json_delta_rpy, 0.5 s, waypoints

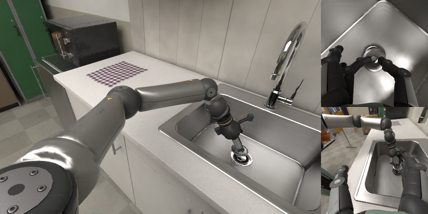R 583 -59 1088, -18 92 -36, 98 18 -4, 126, tips 0 -75 145, 23 74 147, 0 74 147, -23 74 147. L 712 169 815, 34 -45 -82, -79 -62 2, 15, tips 0 18 144, 23 -79 145, 0 -15 146, -23 -79 145. Camera 120 60 1374, 59 56 -58, 69 -73 0

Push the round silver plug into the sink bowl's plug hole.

{"right": {"position": {"x": -0.1, "y": -0.2, "z": 0.1}, "rotation": {"roll": 0.0, "pitch": -0.1, "yaw": 0.0}}, "left": {"position": {"x": 10.6, "y": -14.6, "z": -43.6}, "rotation": {"roll": 0.0, "pitch": -0.2, "yaw": 0.1}, "grip": 0.00, "thumb": {"thumb_x": 0.0, "thumb_y": -11.4, "thumb_z": -4.2}, "index": {"index_x": 0.0, "index_y": -0.1, "index_z": 0.0}, "middle": {"middle_x": 0.0, "middle_y": 18.9, "middle_z": -8.0}, "ring": {"ring_x": 0.0, "ring_y": -0.1, "ring_z": 0.0}}}
